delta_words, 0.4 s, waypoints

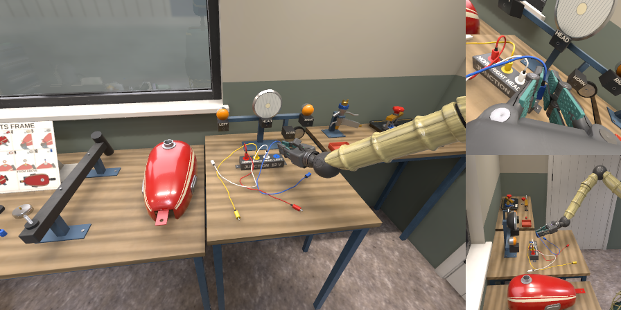R 218 476 739, -39 27 88, 86 -23 46, 12. Camera 593, 0 57 82, 100 0 0

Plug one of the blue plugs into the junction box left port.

R left 17 down 5 away 27 tipaway 9 cw 12 tipleft 17 close 12
